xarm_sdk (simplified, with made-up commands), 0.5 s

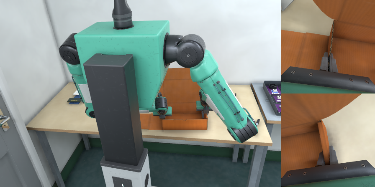R 460 -305 33, 30 5 -95, 17 -99 0, 9. L 401 -52 36, 57 10 -81, 16 -99 -1, 3. Base. Camera -790 -344 925, 82 29 -50, 29 -95 -9
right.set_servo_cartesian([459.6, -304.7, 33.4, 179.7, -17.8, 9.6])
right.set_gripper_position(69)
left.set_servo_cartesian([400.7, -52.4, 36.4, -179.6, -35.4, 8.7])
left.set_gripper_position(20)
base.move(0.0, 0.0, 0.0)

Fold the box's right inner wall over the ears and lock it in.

right.set_servo_cartesian([459.7, -303.4, 11.1, 179.8, -17.7, 9.1])
right.set_gripper_position(62)
left.set_servo_cartesian([400.6, -52.5, 34.6, -179.4, -35.5, 8.2])
left.set_gripper_position(1)
